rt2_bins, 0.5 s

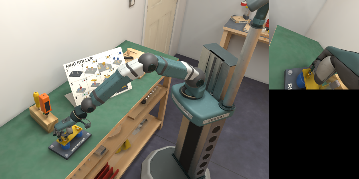R 821 -16 85, 22 8 -97, 97 -16 20, 0, tips 21 45 81, 17 47 124, 6 43 74. Base. Camera 917 920 1133, -37 -70 -62, -91 42 7

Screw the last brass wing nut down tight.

0 99 126 128 128 128 127 255 128 128 128 128 130 128 128 128 128 128 128 128
